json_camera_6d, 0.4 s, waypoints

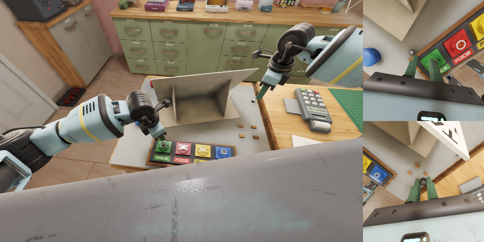R 319 -105 554, 0 58 81, 59 -66 47, 16. L -91 59 586, 15 50 85, 55 68 -49, 30. Base. Head -9 54. Camera 598, 0 -59 -81
{"right": {"position": [0.319, -0.105, 0.554], "rotation": [-0.808, -0.480, 0.343, 0.590, -0.659, 0.468], "gripper": 0.016}, "left": {"position": [-0.091, 0.059, 0.586], "rotation": [0.824, -0.542, 0.168, 0.546, 0.679, -0.491], "gripper": 0.030}, "base": [0.000, 0.000, 0.000], "head": [-0.157, 0.944]}

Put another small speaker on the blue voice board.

{"right": {"position": [0.255, 0.022, 0.506], "rotation": [-0.807, -0.480, 0.344, 0.590, -0.653, 0.475], "gripper": 0.009}, "left": {"position": [-0.100, 0.045, 0.605], "rotation": [0.498, -0.832, 0.245, 0.853, 0.420, -0.310], "gripper": 0.033}, "base": [0.000, 0.000, 0.000], "head": [-0.157, 0.944]}
